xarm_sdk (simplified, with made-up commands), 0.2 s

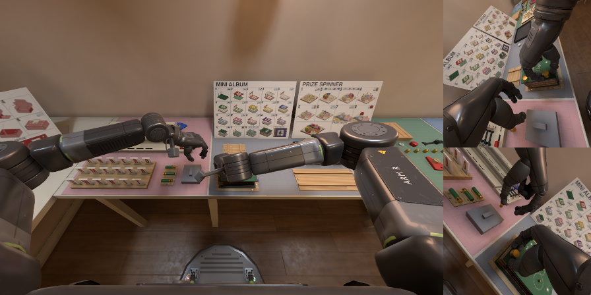R 403 4 77, 0 -1 -100, 95 31 0, 22, tips 15 27 124, 24 63 125, 6 65 125, -10 42 57, -22 41 52. L 463 104 114, 0 0 -100, -50 87 0, 28, tips 15 -25 125, 24 -68 125, 6 -68 126, -10 -40 66, -21 -39 59. Base. Head 0 47. Camera 85 2 602, 66 0 -75, 0 -100 0
right.set_servo_cartesian([403.1, 4.0, 76.6, -179.9, 0.6, 108.2])
right.set_gripper_position(197)
right.move_thumb(14.9, 27.0, 124.2)
right.move_index(23.9, 63.4, 125.5)
right.move_middle(5.5, 65.2, 125.3)
right.move_ring(-9.9, 42.0, 57.2)
right.move_little(-22.0, 41.2, 52.0)
left.set_servo_cartesian([462.7, 103.9, 114.4, -180.0, -0.2, -150.1])
left.set_gripper_position(244)
left.move_thumb(14.7, -25.4, 124.6)
left.move_index(24.2, -68.2, 125.4)
left.move_middle(6.0, -67.8, 125.5)
left.move_ring(-9.7, -40.5, 66.1)
left.move_little(-21.1, -39.2, 59.4)
base.move(0.0, 0.0, 0.0)
head.move(0.1, 47.0)

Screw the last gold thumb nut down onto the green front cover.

right.set_servo_cartesian([402.8, 3.1, 77.6, -179.7, -0.1, 135.7])
right.set_gripper_position(208)
right.move_index(23.8, 66.2, 125.5)
right.move_middle(6.5, 66.2, 125.3)
right.move_ring(-9.9, 41.0, 63.2)
right.move_little(-21.0, 39.2, 57.0)
left.set_servo_cartesian([462.8, 103.1, 114.8, -180.0, -0.1, -150.1])
left.move_thumb(14.8, -25.1, 124.6)
left.move_ring(-9.8, -40.5, 66.1)
left.move_little(-20.9, -39.2, 59.5)
base.move(0.0, 0.1, 0.0)
